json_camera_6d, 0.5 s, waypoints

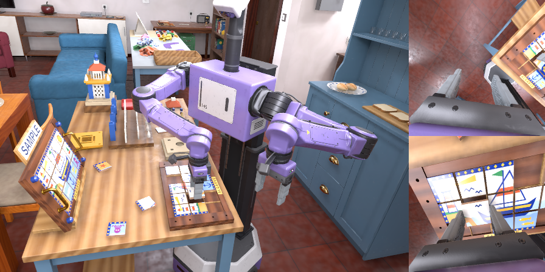R -31 198 1059, -7 88 47, -23 -48 85, 55. L 193 168 854, -6 88 48, -68 -39 62, 67. Base. Camera 733, 6 -88 -48
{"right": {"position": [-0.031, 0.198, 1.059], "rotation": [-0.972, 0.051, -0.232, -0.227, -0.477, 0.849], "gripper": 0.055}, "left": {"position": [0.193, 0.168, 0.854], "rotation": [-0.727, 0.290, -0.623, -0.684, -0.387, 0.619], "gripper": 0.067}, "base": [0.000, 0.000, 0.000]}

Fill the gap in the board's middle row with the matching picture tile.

{"right": {"position": [-0.033, 0.216, 1.067], "rotation": [-0.972, 0.050, -0.231, -0.227, -0.477, 0.849], "gripper": 0.045}, "left": {"position": [0.193, 0.168, 0.854], "rotation": [-0.727, 0.289, -0.623, -0.684, -0.386, 0.619], "gripper": 0.067}, "base": [0.000, 0.000, 0.000]}
